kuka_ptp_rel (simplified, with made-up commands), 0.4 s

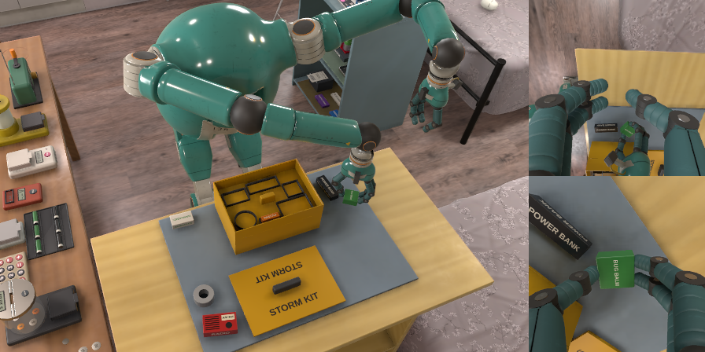R joints 134 -4 -99 45 114 -75 19, 467 234 765, 1 0 -100, 59 80 1, 36, tips 0 -27 145, 12 25 147, -12 26 146. L joints 119 115 -78 110 -72 95 23, 416 455 927, 0 0 -100, 100 0 0, 19, tips 0 19 145, 12 -18 146, -12 -17 147. Torso joints 336. Base. Camera 1184 -361 1893, -59 26 -76, 37 93 3

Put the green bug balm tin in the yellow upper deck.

R: PTP_REL {A1 8.65, A2 13.79, A3 0.15, A4 21.76, A5 4.19, A6 1.22, A7 23.23}
R: GRIP(20.6)
L: PTP_REL {A1 0.18, A2 0.06, A3 0.20, A4 -0.07, A5 0.08, A6 0.27, A7 -0.03}
L: GRIP(19.5)
SET_torso({t1 -1.6})
